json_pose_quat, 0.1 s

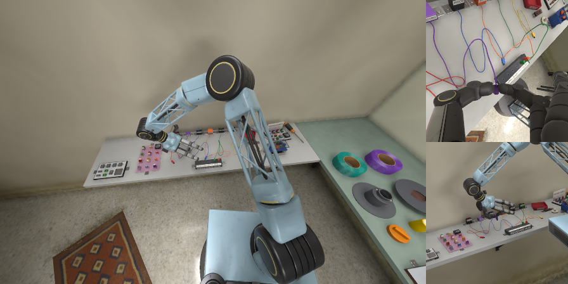R 526 400 121, 17 -54 -82, -47 -78 41, 6, tips 0 -18 158, 30 116 164, 0 12 160, -30 114 166. Camera 17 208 831, 64 4 -77, 6 -100 0
{"arm": {"position": [0.526, 0.400, 0.121], "rotation": [0.255, 0.931, -0.212, 0.151], "gripper": 0.006, "thumb": [0.000, -0.018, 0.158], "index": [0.030, 0.116, 0.164], "middle": [0.000, 0.012, 0.160], "ring": [-0.030, 0.114, 0.166]}}

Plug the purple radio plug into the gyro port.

{"arm": {"position": [0.522, 0.375, 0.124], "rotation": [0.281, 0.901, -0.262, 0.202], "gripper": 0.000, "thumb": [0.000, -0.015, 0.157], "middle": [0.000, 0.008, 0.157], "ring": [-0.030, 0.119, 0.161]}}
